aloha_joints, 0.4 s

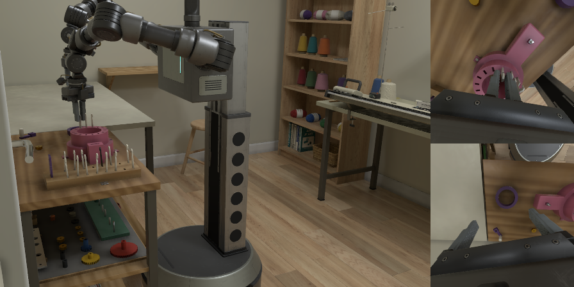R joints 130 44 -126 119 -71 21 146, 458 -328 219, 0 0 -100, -24 97 0, 110. L joints 109 -10 -113 84 -65 21 -65, 496 -54 135, 0 0 -100, -93 -36 0, 13. Torso joints 682. Base. Camera 807 1631 531, -45 -85 -29, -88 47 2
[1.899, -0.177, -1.975, 1.459, -1.140, 0.372, -1.126, 0.12, 2.274, 0.767, -2.204, 2.085, -1.236, 0.366, 2.555, 1.00, 0.682, 0.000, 0.000, 0.000]

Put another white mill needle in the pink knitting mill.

[1.927, -0.167, -1.958, 1.470, -1.154, 0.394, -1.127, 0.09, 2.275, 0.768, -2.204, 2.087, -1.236, 0.366, 2.556, 1.00, 0.682, 0.000, 0.000, 0.000]
